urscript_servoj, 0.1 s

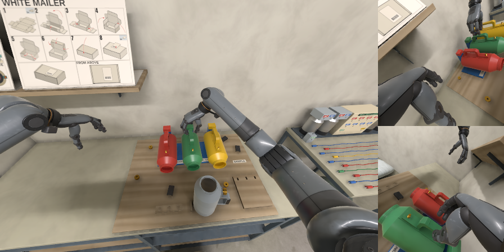R joints 53 28 -30 75 81 -85 -51, 633 -63 245, -1 2 -100, -1 100 2, 33, tips 16 22 123, 26 72 125, 6 72 125, -13 40 66. L joints 5 86 1 118 86 -60 5, 539 364 337, 0 0 -100, -91 42 0, 87, tips 17 5 123, 28 -98 125, 6 -99 125, -17 -99 121. Torso joints 781. Base. Head -5 41. Camera 134 -7 723, 75 -6 -66, -9 -100 0
servoj([0.9281, 0.4935, -0.5305, 1.3077, 1.4192, -1.4885, -0.8953]) # right
rq_move(167) # right
set_thumb([0.016, 0.022, 0.123]) # right
set_index([0.026, 0.072, 0.125]) # right
set_middle([0.006, 0.072, 0.125]) # right
set_ring([-0.013, 0.040, 0.066]) # right
servoj([0.0940, 1.5027, 0.0097, 2.0585, 1.4976, -1.0452, 0.0899]) # left
rq_move(24) # left
set_thumb([0.017, 0.005, 0.123]) # left
set_index([0.028, -0.098, 0.125]) # left
set_middle([0.006, -0.099, 0.125]) # left
set_ring([-0.017, -0.099, 0.121]) # left
set_torso([0.781])
set_base([0.000, 0.000, 0.0000])
set_head([-0.0860, 0.7207])

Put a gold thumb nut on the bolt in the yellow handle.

servoj([0.9123, 0.5088, -0.5239, 1.3417, 1.4260, -1.4990, -0.8904]) # right
rq_move(160) # right
set_thumb([0.016, 0.020, 0.123]) # right
set_index([0.026, 0.074, 0.125]) # right
set_middle([0.006, 0.074, 0.125]) # right
servoj([0.0913, 1.5036, 0.0125, 2.0607, 1.4974, -1.0450, 0.0913]) # left
rq_move(23) # left
set_thumb([0.017, 0.006, 0.124]) # left
set_index([0.028, -0.099, 0.125]) # left
set_middle([0.006, -0.098, 0.125]) # left
set_base([0.000, 0.000, 0.0004])
set_head([-0.0845, 0.7209])
